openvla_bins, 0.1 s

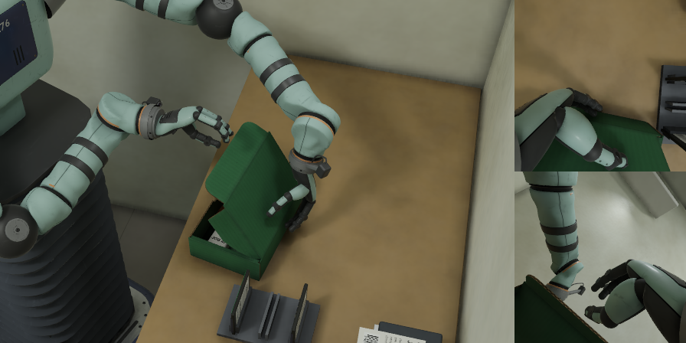R -67 -61 1350, 81 52 28, 52 -41 -74, 22, tips 11 22 104, 20 58 107, 2 56 105. L 49 93 1423, -65 76 6, -50 -37 -79, 70, tips 12 2 104, 18 -80 106, 3 -80 105. Base. Camera 1211, 0 -66 -75

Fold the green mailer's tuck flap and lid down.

124 129 132 124 139 124 75 128 128 128 128 128 128 129 129 127 128 128 128 128 128 128 224 128 128 128 128 128 128 128 128 128 128 128 128
